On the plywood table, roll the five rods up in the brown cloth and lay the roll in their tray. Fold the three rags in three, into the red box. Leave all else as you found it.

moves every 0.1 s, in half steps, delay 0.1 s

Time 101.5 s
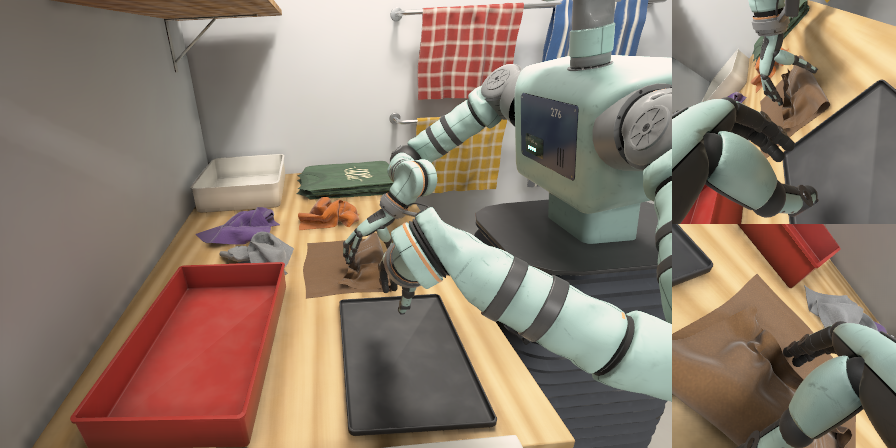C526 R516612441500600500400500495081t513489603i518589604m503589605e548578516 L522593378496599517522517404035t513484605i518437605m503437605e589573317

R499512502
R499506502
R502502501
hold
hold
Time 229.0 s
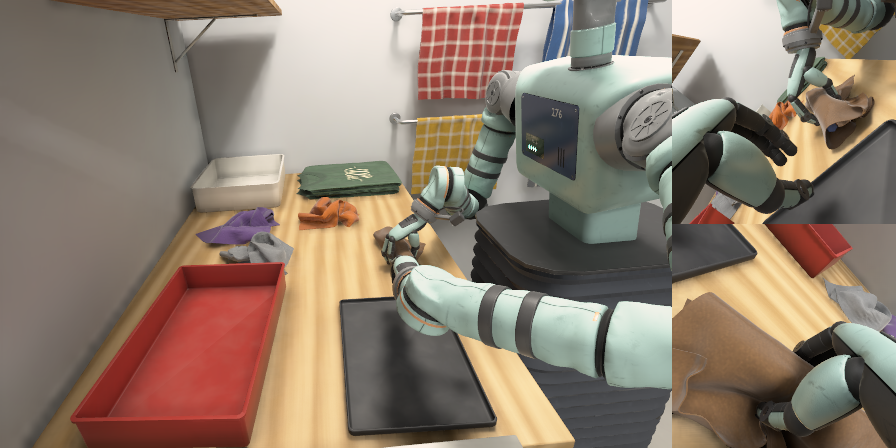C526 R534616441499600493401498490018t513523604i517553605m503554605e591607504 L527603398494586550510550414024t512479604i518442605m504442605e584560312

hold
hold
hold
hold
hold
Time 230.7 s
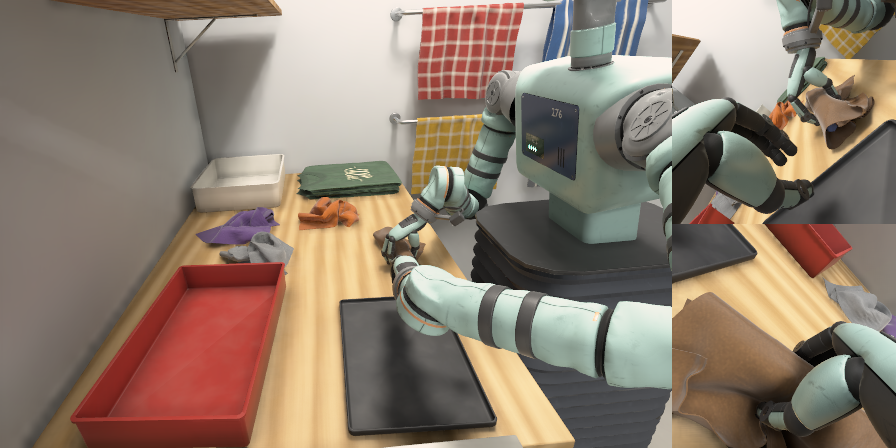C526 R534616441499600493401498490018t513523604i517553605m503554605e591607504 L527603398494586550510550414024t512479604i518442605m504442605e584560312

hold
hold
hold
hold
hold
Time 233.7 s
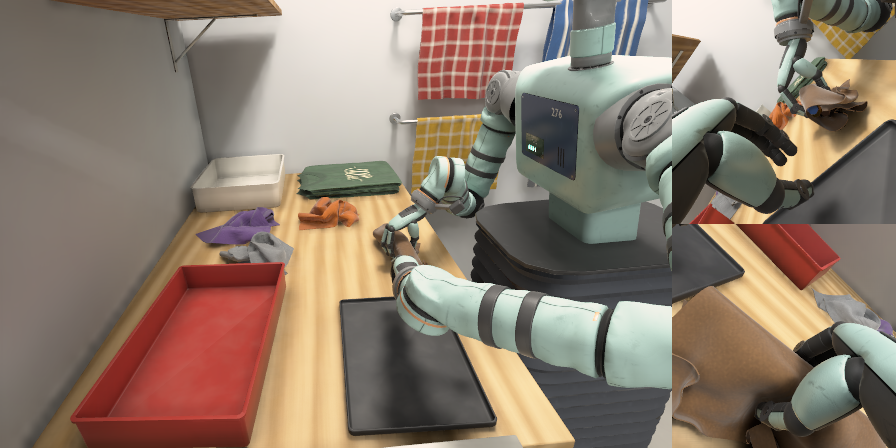C526 R533610441495599487401494490018t513523604i517553605m503553605e590607505 L527603398494586550510550414024t512479604i518442605m504442605e584560312

R490478500494500513500
R491478503494498513500
R491478503495498511500
R489478502495500511500
R489480502496500512500
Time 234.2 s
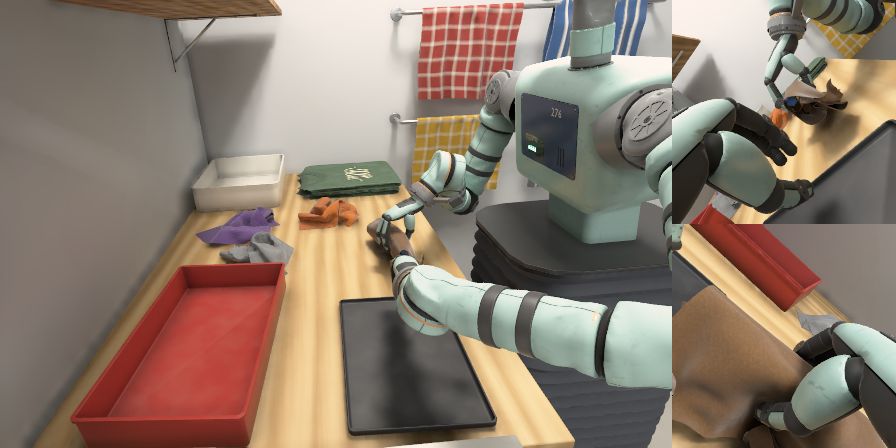C526 R529604441485597481402483490018t513523604i517553605m503552605e587606508 L527603398494586550510550414024t512479604i518442605m504442605e584560312

R489480502495500514500
R489478502494500513500e481490521
R489480502495498511500e482490519
R492484502496498509500e489494512
R494486501495500507500e493496507
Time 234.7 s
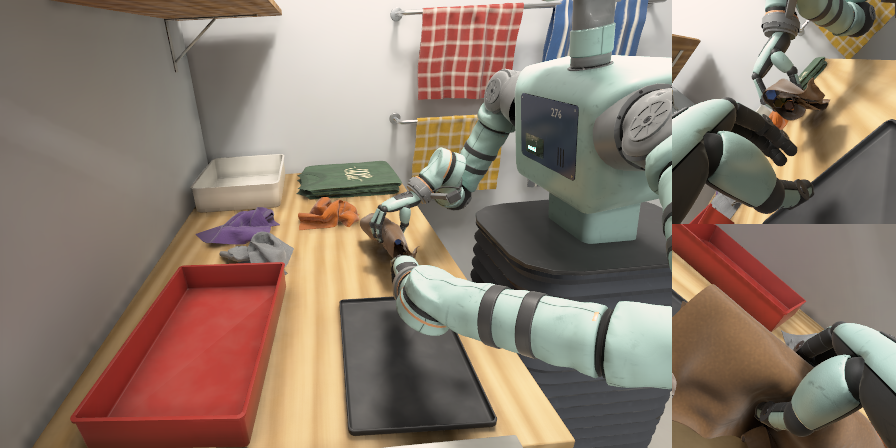C526 R525599441474594477405471490017t513523604i517553605m503552605e583604513 L527603398494586550510550414024t512479604i518442605m504442605e584560312

Re495498504
hold
hold
hold
hold
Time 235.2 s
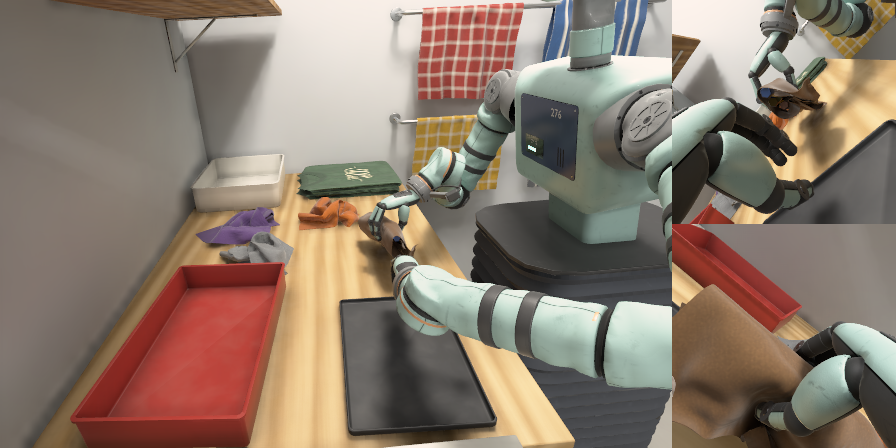C526 R524598441472593475405469491017t513523604i517553605m503552605e582603514 L527603398494586550510550414024t512479604i518442605m504442605e584560312

hold
hold
hold
hold
hold
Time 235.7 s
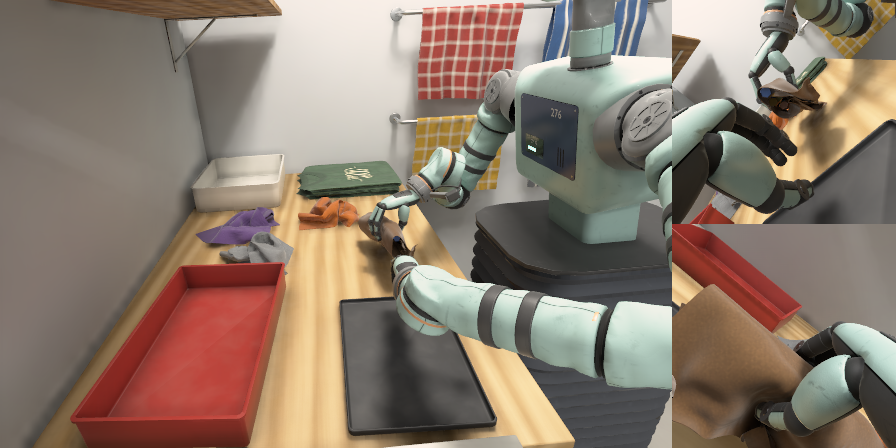C526 R524598441472593475405469491017t513523604i517553605m503552605e582603514 L527603398494586550510550414024t512479604i518442605m504442605e584560312

hold
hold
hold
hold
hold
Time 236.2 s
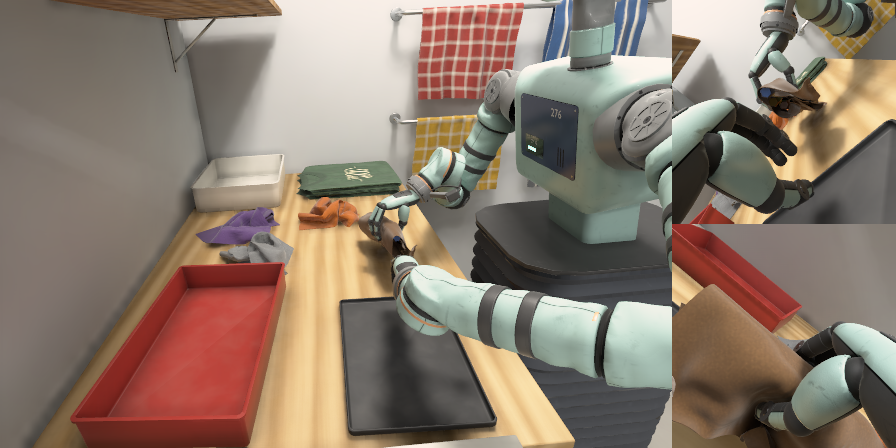C526 R524598441472593475405469491017t513523604i517553605m503552605e582603514 L527603398494586550510550414024t512479604i518442605m504442605e584560312

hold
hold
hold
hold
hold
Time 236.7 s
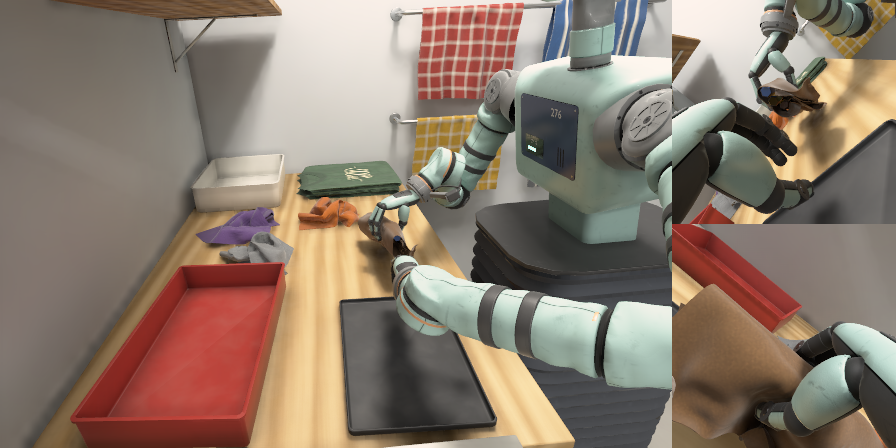C526 R524598441472593475405469491017t513523604i517553605m503552605e582603514 L527603398494586550510550414024t512479604i518442605m504442605e584560312

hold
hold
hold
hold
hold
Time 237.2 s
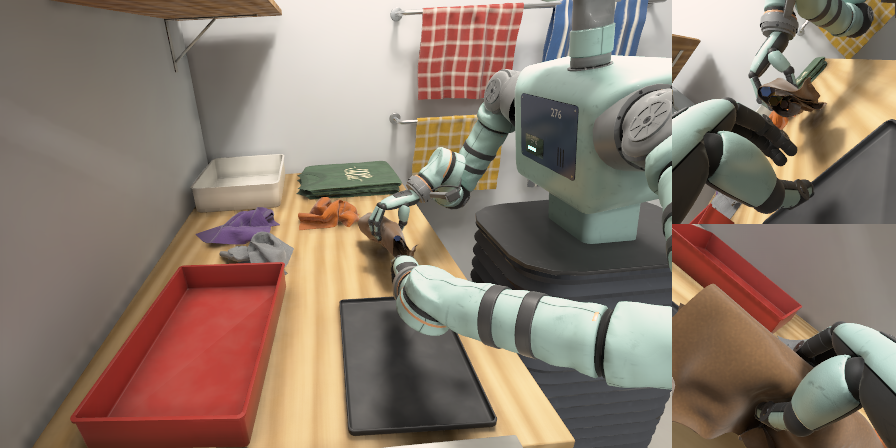C526 R524598441472593475405469491017t513523604i517553605m503552605e582603514 L527603398494586550510550414024t512479604i518442605m504442605e584560312

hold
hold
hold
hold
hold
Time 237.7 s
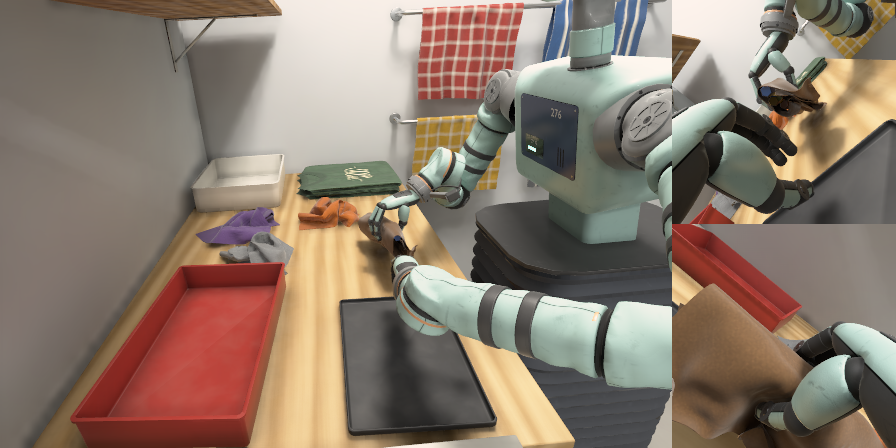C526 R524598441472593475405469491017t513523604i517553605m503552605e582603514 L527603398494586550510550414024t512479604i518442605m504442605e584560312

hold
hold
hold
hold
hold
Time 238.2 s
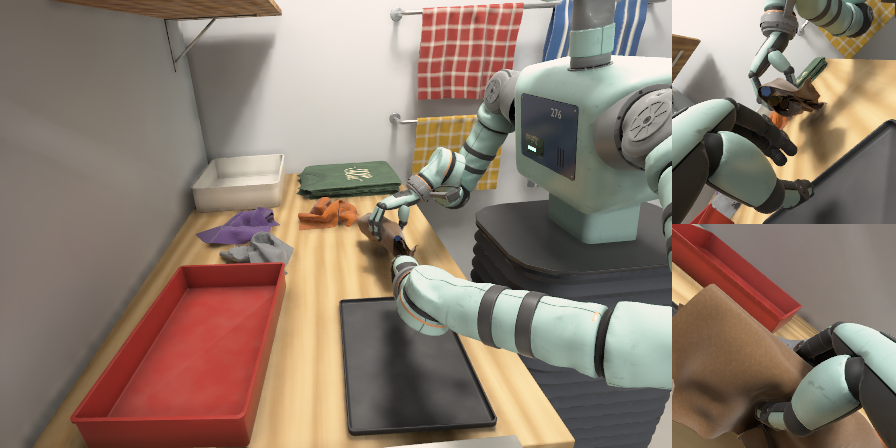C526 R524598441472593475405469491017t513523604i517553605m503552605e582603514 L527603398494586550510550414024t512479604i518442605m504442605e584560312

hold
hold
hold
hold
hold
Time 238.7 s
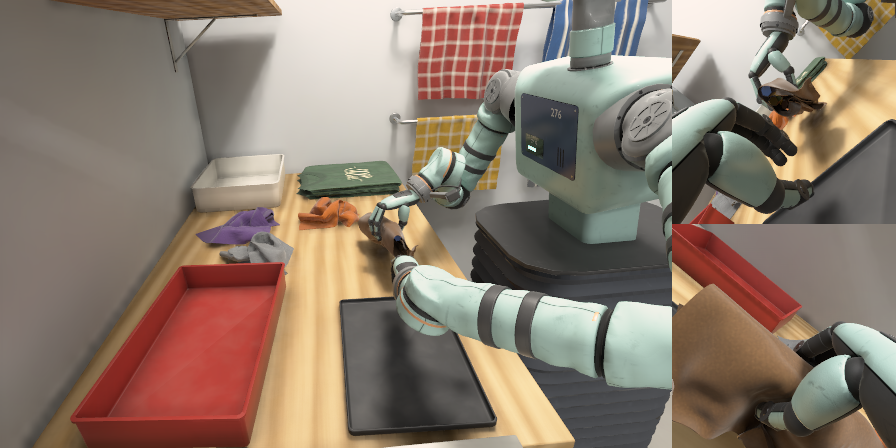C526 R524598441472593475405469491017t513523604i517553605m503552605e582603514 L527603398494586550510550414024t512479604i518442605m504442605e584560312

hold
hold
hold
R498502503502502497500
R493508503505502493500
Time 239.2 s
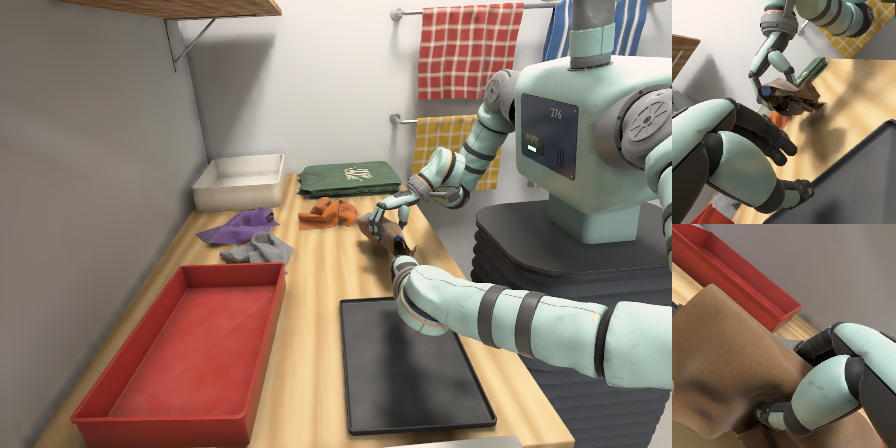C526 R524599441473593476405470491017t513523604i517553605m503552605e582603514 L527603398494586550510550414024t512479604i518442605m504442605e584560312

R492512502504502491500
R489516502505504489500
R487518501505504489500
R486516503504504488500
R483516503504504488500
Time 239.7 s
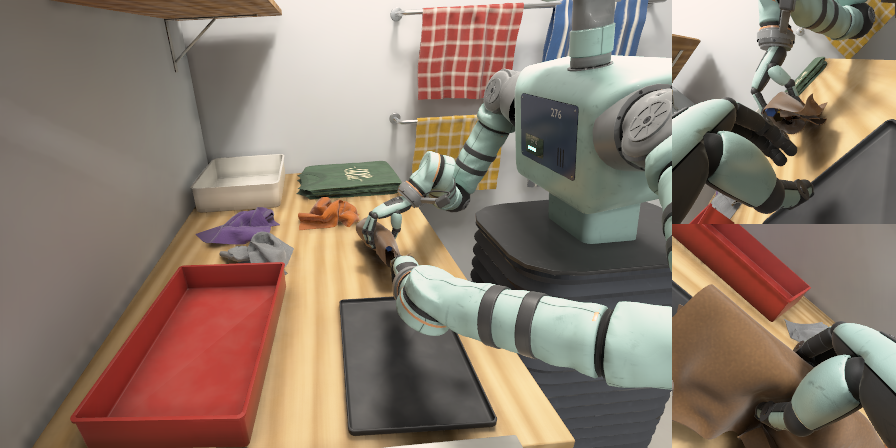C526 R521604441482596481402480493017t513523604i517553605m503552605e581604510 L527603398494586550510550414024t512479604i518442605m504442605e584560312

R482514502505504489500
R480512501506506492500
R480512501506506492500
R478510500505504493500e480492486
R478510500505504493500e478490490
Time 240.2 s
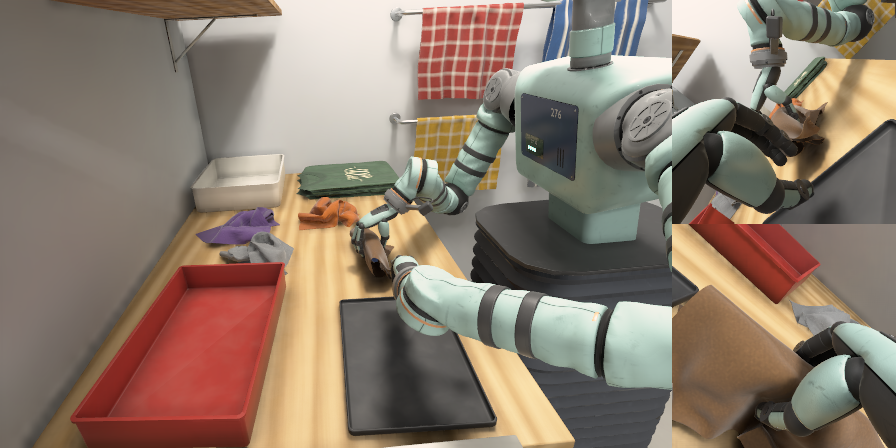C526 R515609441491599486401490497017t513523604i517553605m503552605e578603504 L527603398494586550510550414024t512479604i518442605m504442605e584560312

R480512501506506492500e477490491
R480514501506506492500e473490493
R480514501505504493500e474488499
R483514500505500493500e476486503
R489510502503500495500e482490502
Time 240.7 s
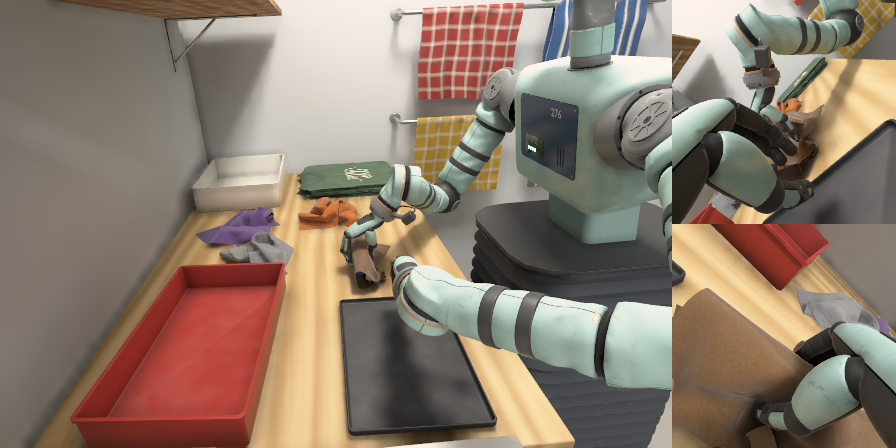C526 R509614441498600491400498500017t513523604i517553605m503551605e572601502 L527603398494586550510550414024t512479604i518442605m504442605e584560312

R493508503502500497500
hold
hold
hold
hold
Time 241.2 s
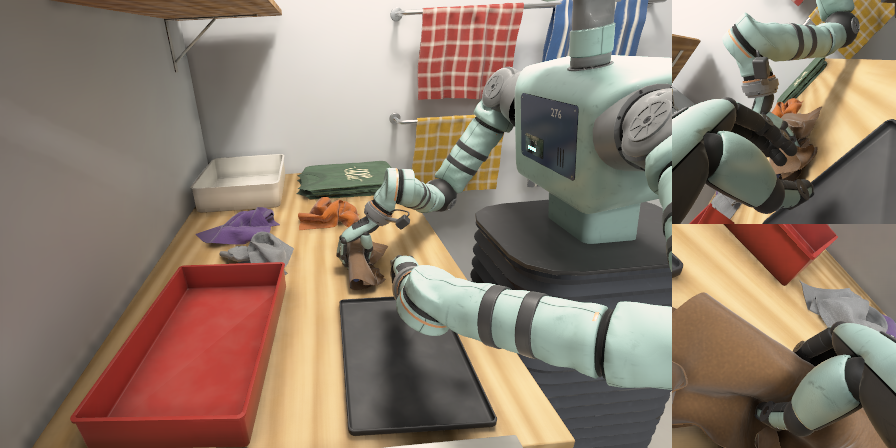C526 R508615441500600493400500500017t513523604i517552605m503551605e569599502 L527603398494586550510550414024t512479604i518442605m504442605e584560312

Rt501509499i500496500m500501501
Rt500491502i500514503m500517503
Rt500475501i500528501m500529502
Rt500469499i500531498m501531500
Rt500475497i500523497m501525499
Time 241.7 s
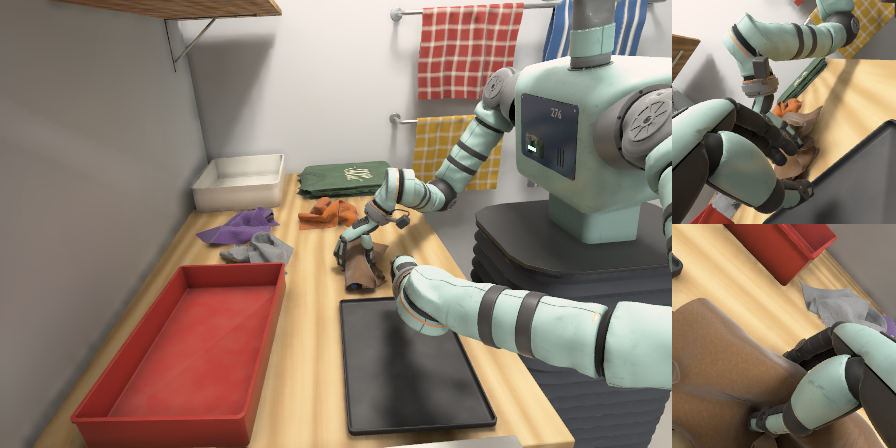C526 R508615441500600493400500500051t512508607i518572608m503571607e569599502 L527603398494586550510550414024t512479604i518442605m504442605e584560312

Rm501519496
Rm500507498
Rm500500499
hold
hold
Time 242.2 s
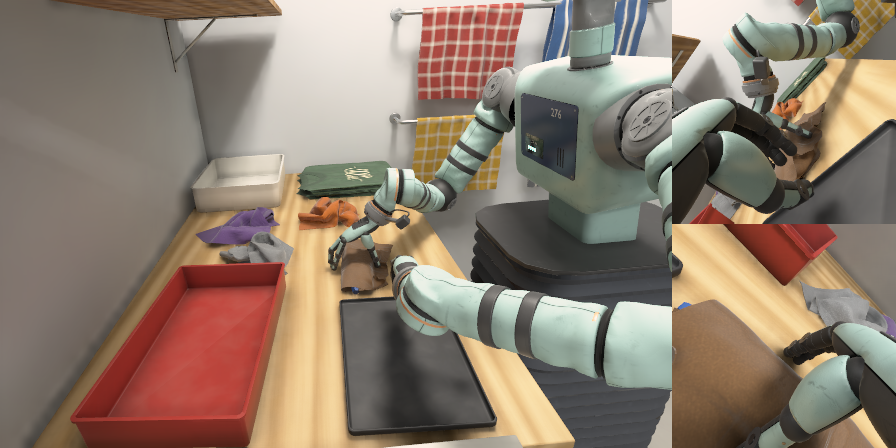C526 R508615441500600493400500500081t512490603i518589604m504591605e569599502 L527603398494586550510550414024t512479604i518442605m504442605e584560312

hold
hold
R502480501
R502464501
R502458501e481490492
R502462501e474484502
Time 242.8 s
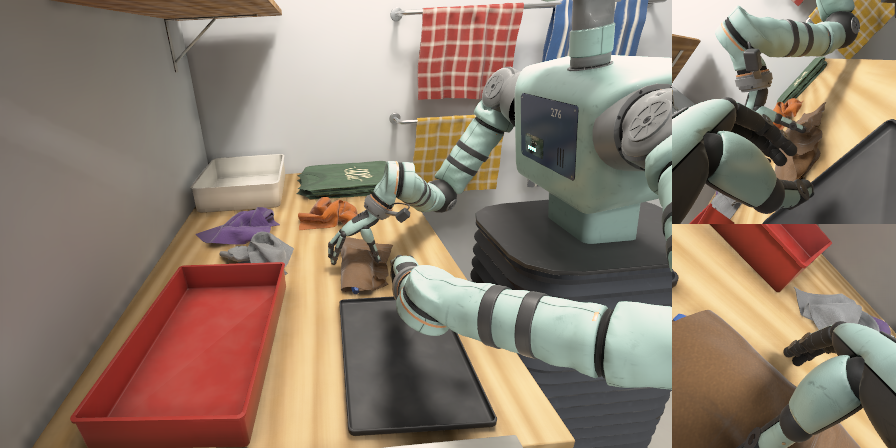C526 R508611441500600493400500500081t512490603i518589604m504590605e569599501 L527603398494586550510550414024t512479604i518442605m504442605e584560312

R502476501e482488502
R502490501
hold
hold
hold
R505496503502492501500t500502500i500495501m500497500
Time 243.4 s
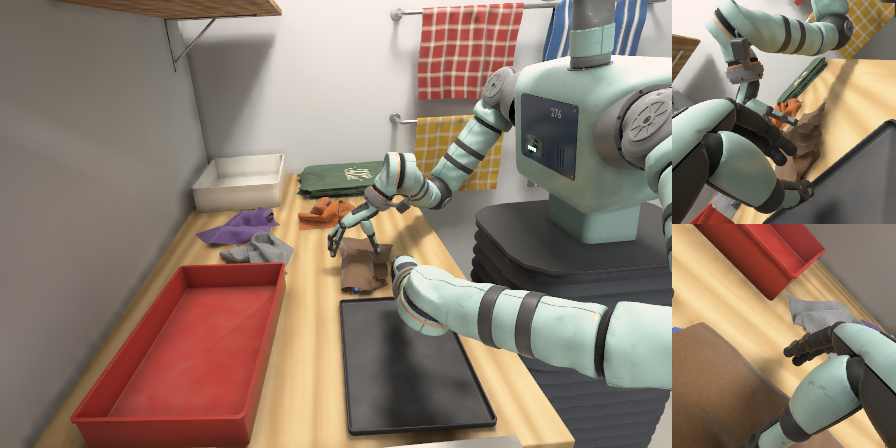C526 R508607441500600493400500500081t512490603i518589604m504590605e566597501 L527603398494586550510550414024t512479604i518442605m504442605e584560312

R508496506502484501500t500507501i500489501m500491500
R510496510500476500500t500512501i500486500m500487500
R512496511500468500500t500515501i500488500m500487501
R515496510502466501500t500513500i500488500m500487500
R515496510502468501500t500512500i500494500m500488500
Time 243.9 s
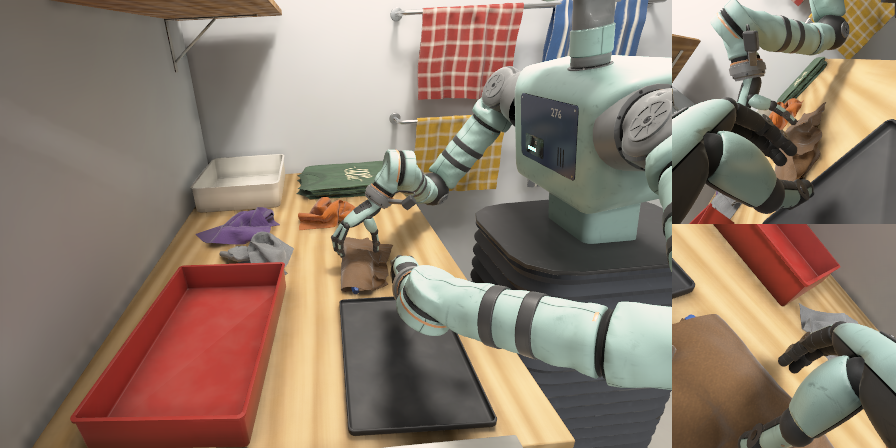C526 R509606442500600494402499482062t513501605i518574605m504577605e565596508 L527603398494586550510550414024t512479604i518442605m504442605e584560312

R513496509500468500500t500506500i500495500m500493500
R513496509500466500500t500505500i500496500m500495500e494482544
R515496510499466502500t500504500i500496500m500497500
R515496510500466500500t500499500i500499500m499500500
R513496509500466500500t500504500i500497500m500498500
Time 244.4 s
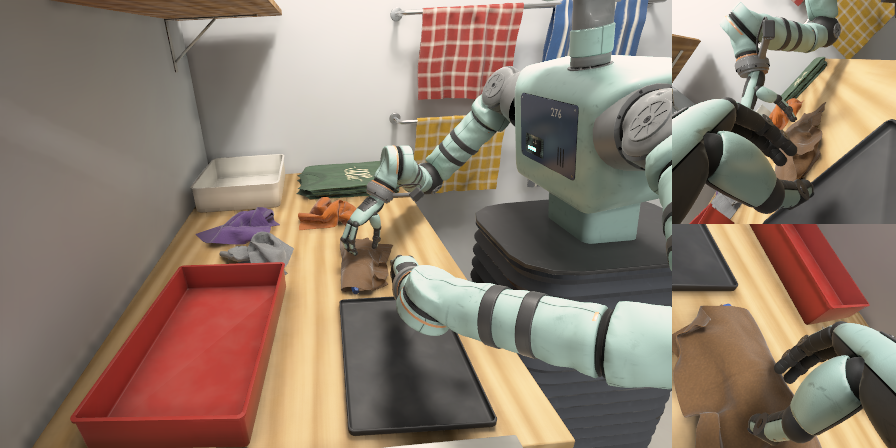C526 R513606444500600495413498451040t513513605i518565605m504565605e564592519 L527603398494586550510550414024t512479604i518442605m504442605e584560312

R513496509500468500500t500502500i500499500m500499500
R513496509500468500500t500504500i500498500
R513496509502466501500t500501500i500501500
R515496510502466501500
R515496510500468500500t500499500i500501500
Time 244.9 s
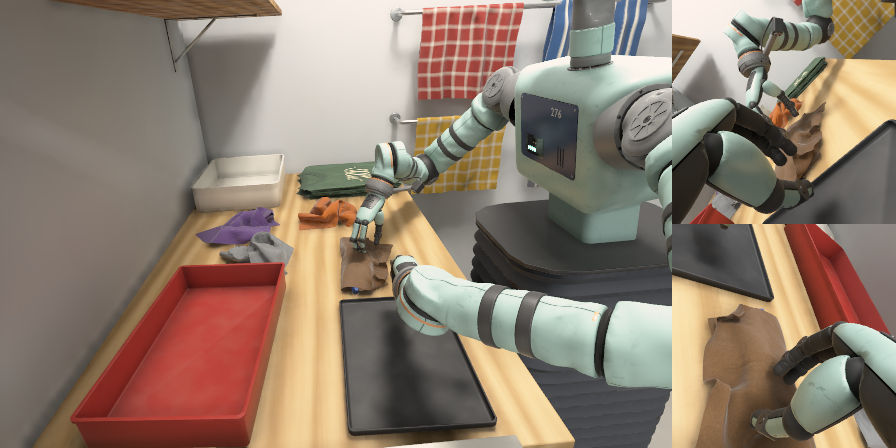C526 R516606447501600497433499426035t513516605i518563605m504564605e563588527 L527603398494586550510550414024t512479604i518442605m504442605e584560312

R513496509500468500500
R513496509500466500500
R513496509502466501500
R513496509502468501500
R515496510500468500500
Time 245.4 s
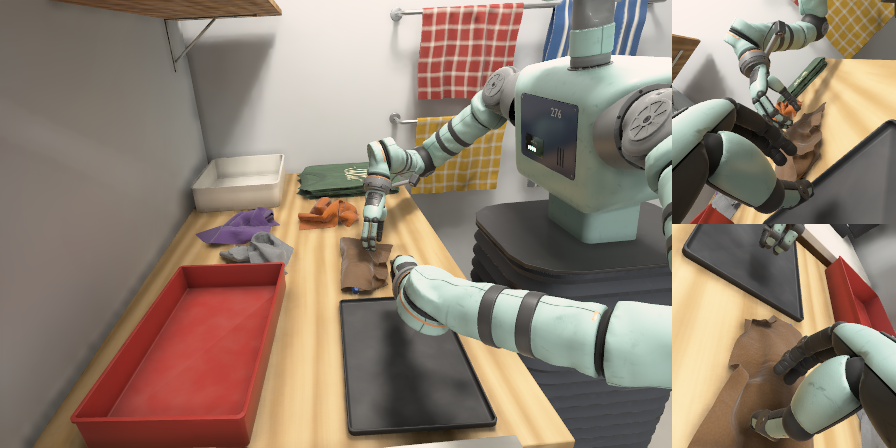C526 R520606449501600498460499408036t513515605i518564605m504564605e562583532 L527603398494586550510550414024t512479604i518442605m504442605e584560312

R516496509500466500500e495494504
R514496507502466501500
R513496509502468501500
R513496509502468501500
R514498507502468501500
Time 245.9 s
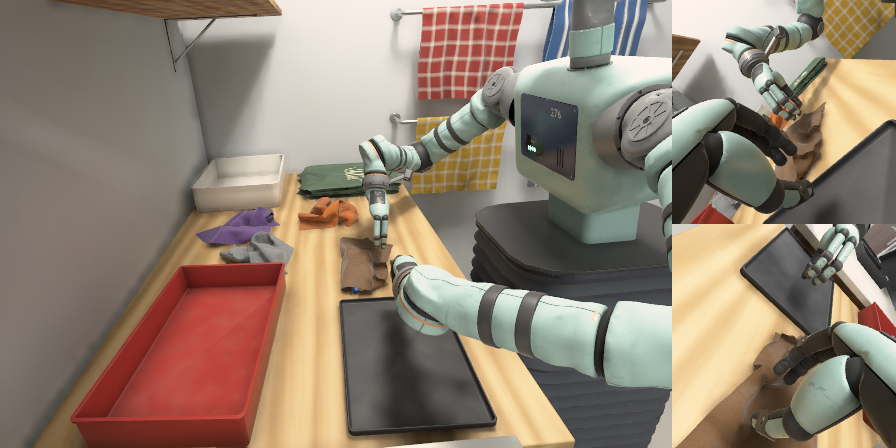C526 R523605452500600499491499400036t513515605i518564605m504564605e561581534 L527603398494586550510550414024t512479604i518442605m504442605e584560312

R512498508501474498500
R508496506501482498500
hold
R502498501500498500500
hold
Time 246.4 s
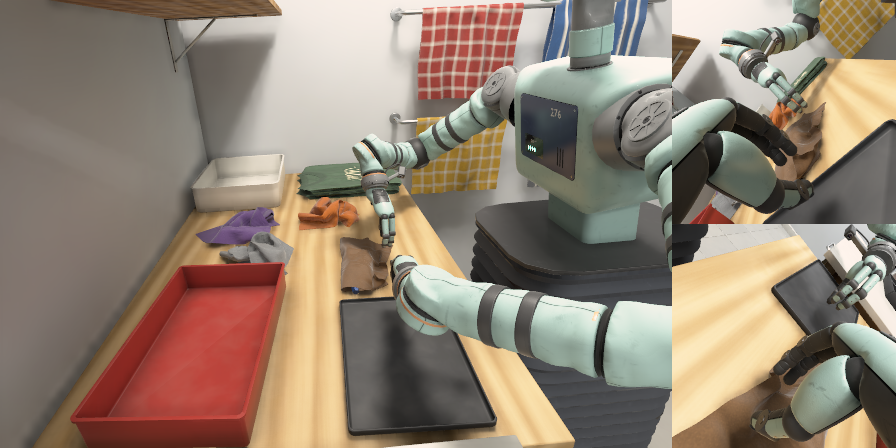C526 R526605453500600500512500401036t513515605i518564605m504564605e559578535 L527603398494587550510550414024t512479604i518442605m504442605e584560312

hold
R502502501500506500500
R503506502500512500500
R504512501499516502500
R504516501499520502500
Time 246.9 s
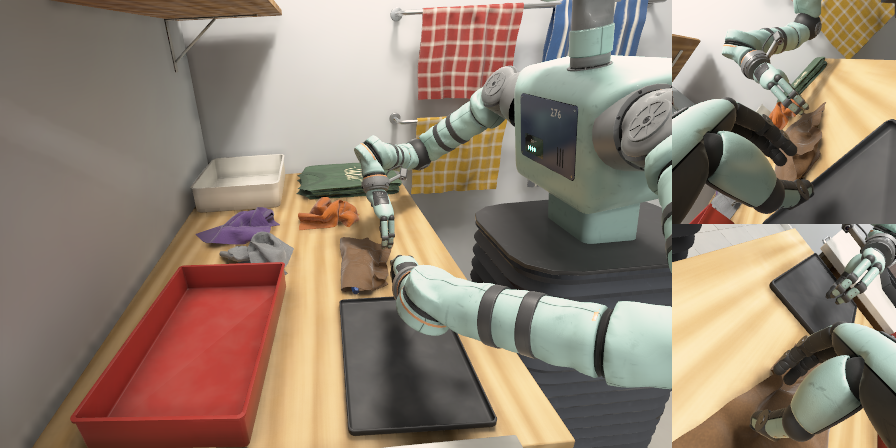C526 R526607453500600500506500400036t513515605i518564605m504564605e560579535 L527603398494586550510550414024t512479604i518442605m504442605e584560312

R503518502500522500500e524522497
R503518502500520500500
R503520502500512500500
R502522501500506500500
R502518501
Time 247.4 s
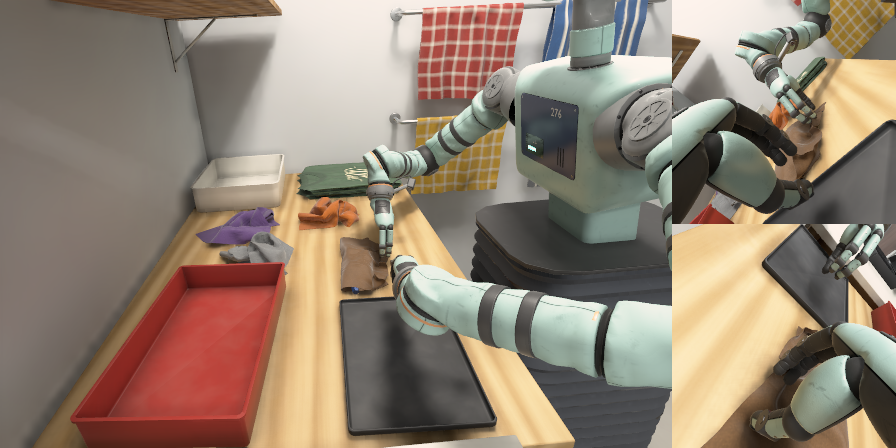C526 R526613453500600500490500401036t513515605i518564605m504564605e566584535 L527603398494587550510550414024t512479604i518442605m504442605e584560312

R502512501
R502506501
hold
hold
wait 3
R502500501
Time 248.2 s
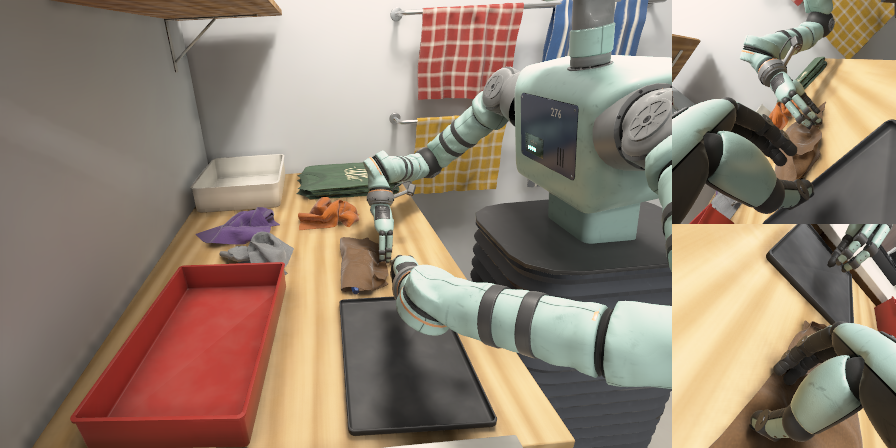C526 R526616453500600500489500401036t513515605i518564605m504564605e568586535 L527603398494587550510550414024t512479604i518442605m504442605e584560312

hold
R503500499
hold
hold
R502502501
hold
Rt501501500
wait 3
Rt501504500i500497500m500497500
Rt500505500i500495500m500495500
hold
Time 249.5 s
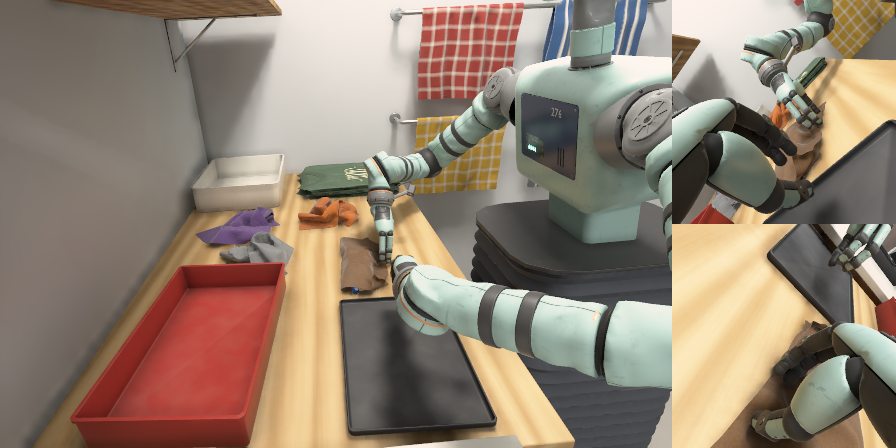C526 R526616453500600500489500401035t512515605i518562605m504562605e568586535 L527603398494586550510550414024t512479604i518442605m504442605e584560312

Rt500505500i500495500m500495500
Rt500505500i500495500m500495500
Rt501505500i500495500m500495500
Rt501505500i500495500m500495500
R502500501t501506500i500495500m500495500
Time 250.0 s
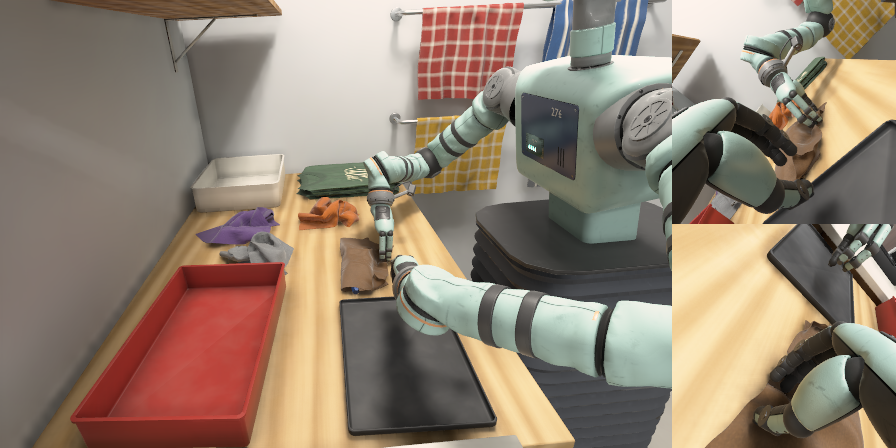C526 R526616453500600500489500401023t512519605i517555605m504555605e568586535 L527603398494587550510550414024t512479604i518442605m504442605e584560312

Rt500506500i500495500m500495500
R502502501t500506500i500495500m500495500
Rt500506500i500495500m500495500
Rt500507499i500495500m500495500
Rt500507499i500494500m500495500
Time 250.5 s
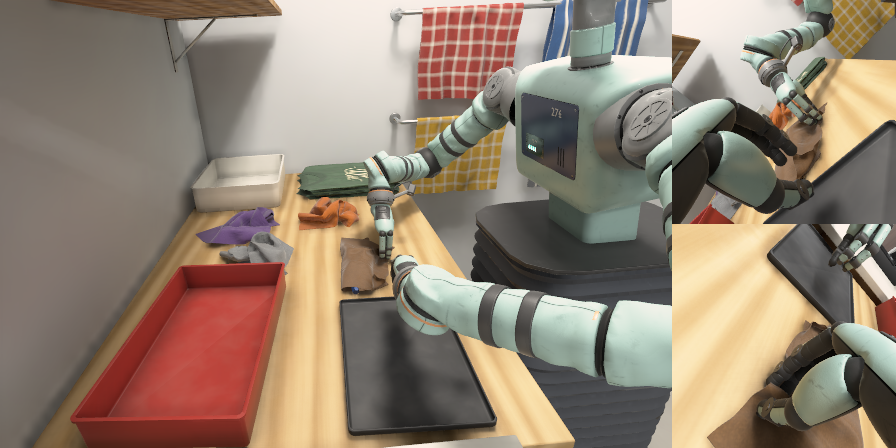C526 R526616454500600500489500401009t512526605i517547606m504547605e568586535 L527603398494587550510550414024t512479604i518442605m504442605e584560312

Rt500507500i500494500m500495500
Ri500494499m500495500
Rt500505500i500495498m500495500
R502502501t501508498i500493498m500497499
Rt502518493i498487494m500494496
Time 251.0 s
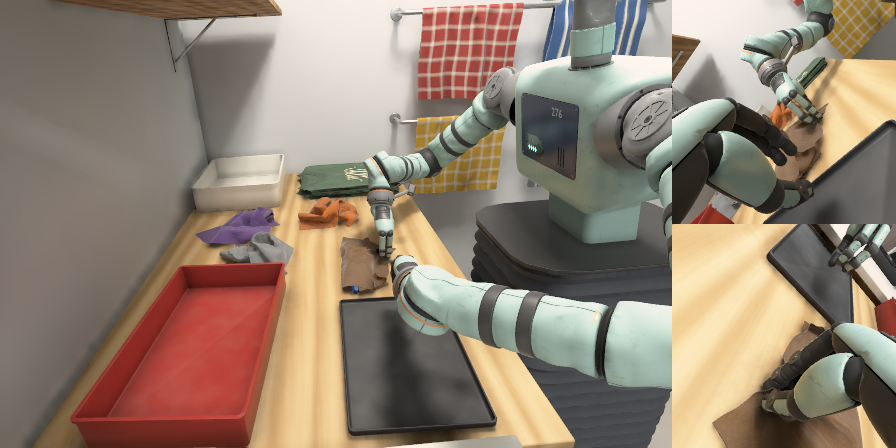C526 R526616453500600500489500401000t512531606i518543606m504541606e568586535 L527603398494586550510550414024t512479604i518442605m504442605e584560312

Rt504528487i497481491m501491495
Rt504530485i495481489m501490494
Ri494483491
Ri495482490
R502502501
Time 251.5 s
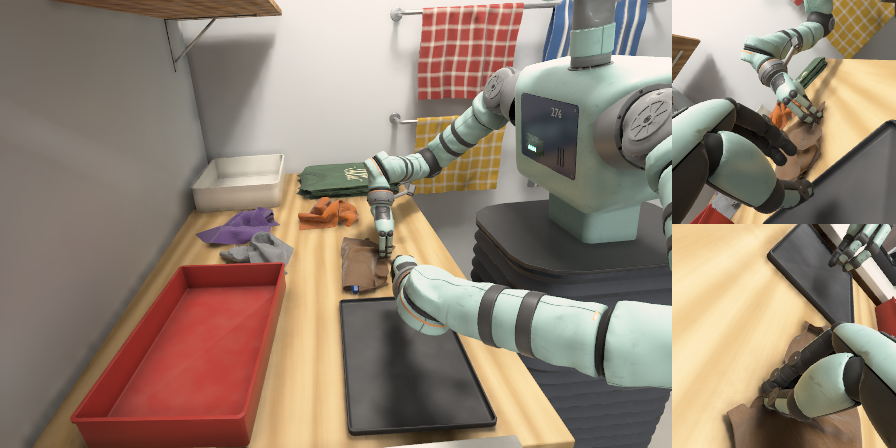C526 R526616453500600500489500401000t511533605i519540605m503541605e568586535 L527603398494586550510550414024t512479604i518442605m504442605e584560312

hold
hold
Ri496482490
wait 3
R500504500
hold
hold
R499494502
R497488501500498500500
R493480500499496502500
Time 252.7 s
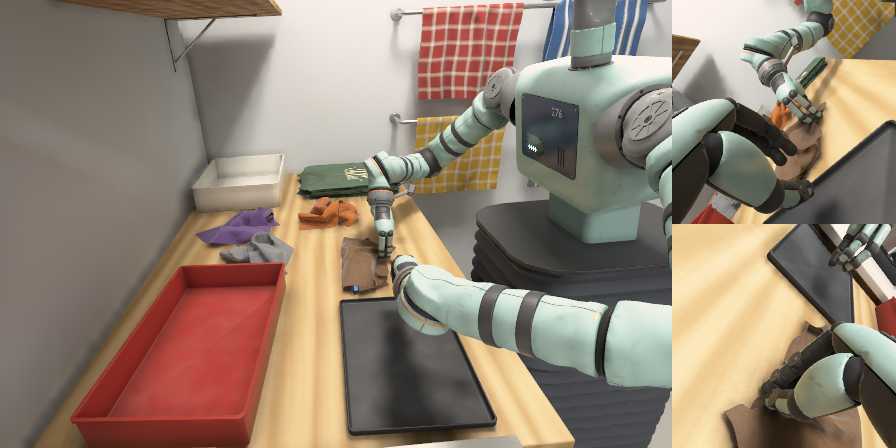C526 R526616453500600500489500401000t511533605i518540605m503541605e567586535 L527603398494586550510550414024t512479604i518442605m504442605e584560312

R493472500499496502500
R493468500500496500500
R494470498500496500500
R496476499500496500500
R497484501
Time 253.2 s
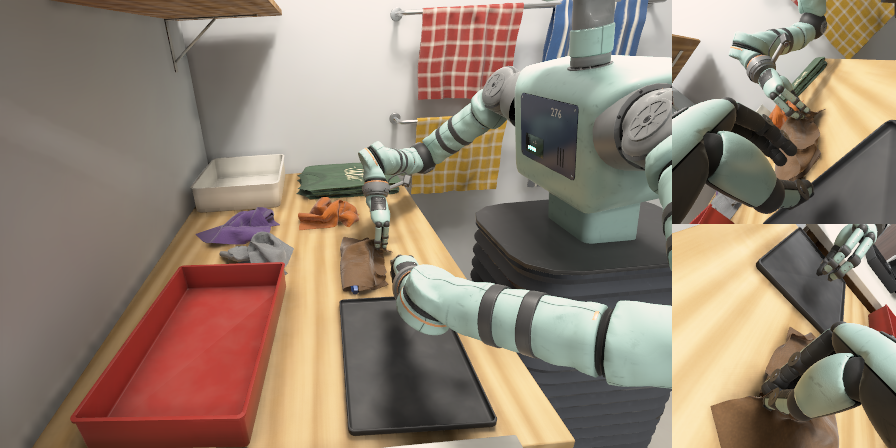C526 R524609453500600500493500400000t511533605i518540605m503541605e563582535 L527603398494587550510550414024t512479604i518442605m504442605e584560312

R499490502
hold
hold
hold
hold
R496488499500498500500
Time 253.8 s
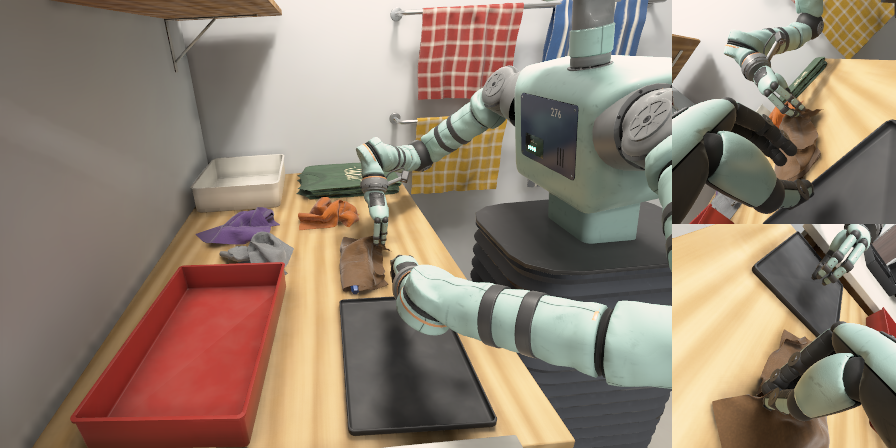C526 R523607453500600500494500400000t511533605i518540605m503541605e561580535 L527603398494587550510550414024t512479604i518442605m504442605e584560312

R490476498500496500500
R483468496500494500500
R479462495500494500500
R476460496500492500500
R471460497500492500500
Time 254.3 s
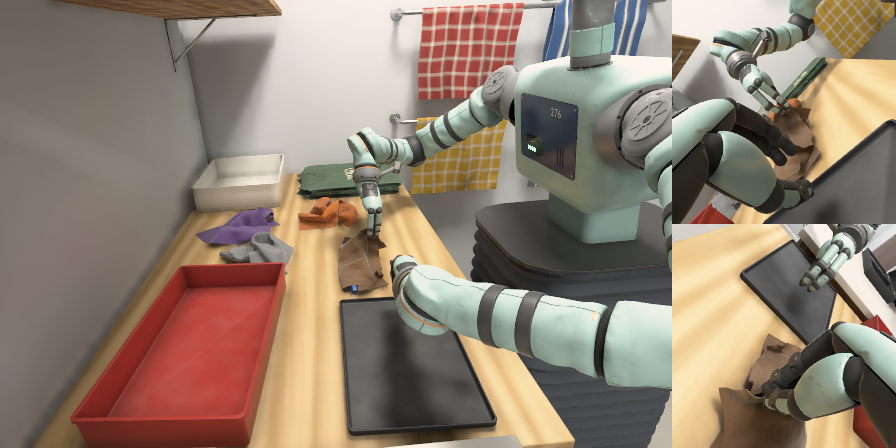C526 R518600452500600500499500400000t511533605i518540605m503541605e556576534 L527603398494587550510550414024t512479604i518442605m504442605e584560312

R468464497e474482482
R466470496497496501500
R462476495
R459480496500498500500
R459482496502498501500
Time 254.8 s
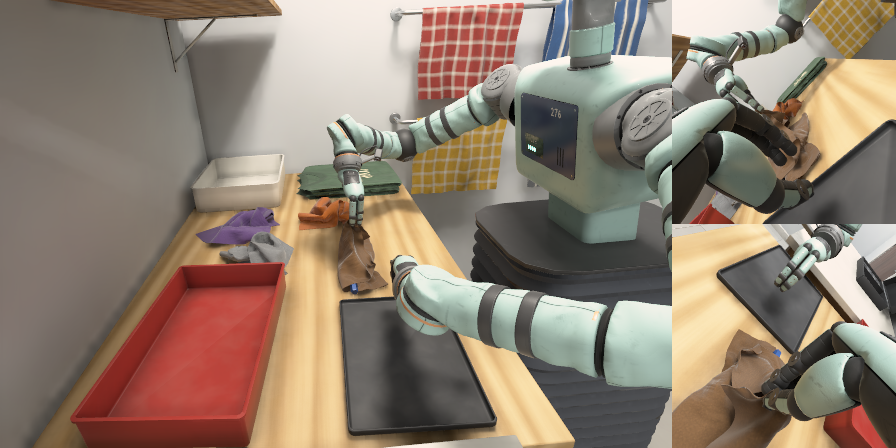C526 R508592451501600499504499400000t511533605i518540605m503541605e548570529 L527603398494587550510550414024t512479604i518442605m504442605e584560312

R457484495
R456490496499498502500
R456494496
R456498496499500504500
R458504498
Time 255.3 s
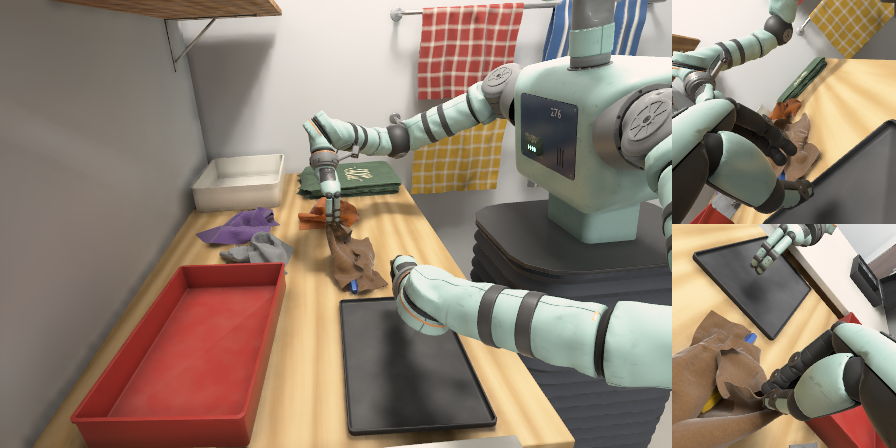C526 R495590449500600499506499400000t511533605i518540605m503541605e542565522 L527603398494587550510550414024t512479604i518442605m504442605e585560312

R458508498499500504500
R458510498499500504500
R460512499501500506500
R462518498501500506500
R465522498500502507500
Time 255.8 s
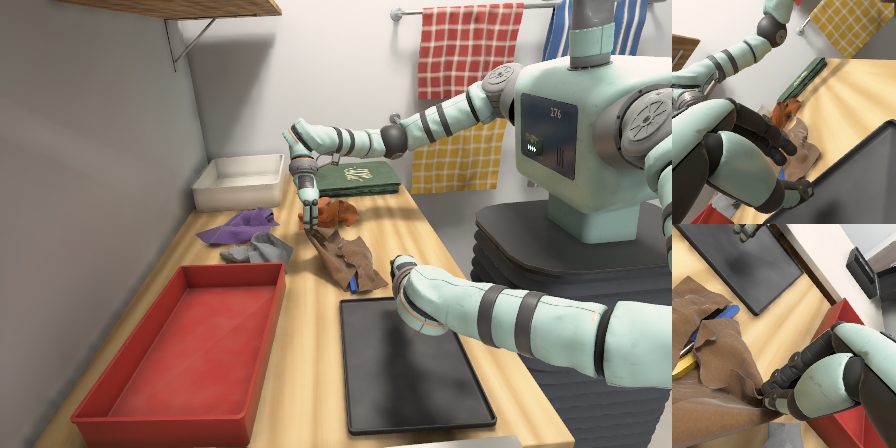C526 R483594448497600499506499400000t511533605i518540605m503541605e538563514 L527603398494587550510550414024t512479604i518442605m504442605e585560312

R467526499499502509500
R471530499499500509500
R476530500500500507500
R480524501500500507500
R487516501
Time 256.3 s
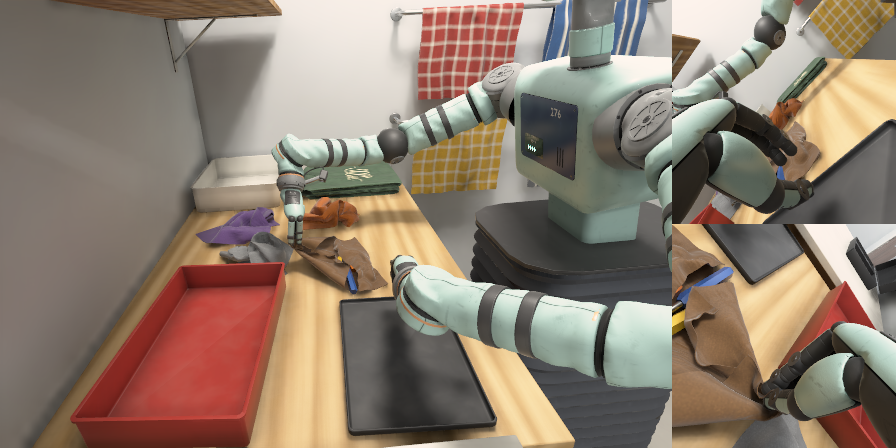C526 R474602448492600499506499400000t511533605i518540605m503541605e537564507 L527603398494587550510550414024t512479604i518442605m504442605e585560312

hold
R500498500
R502496501
hold
hold
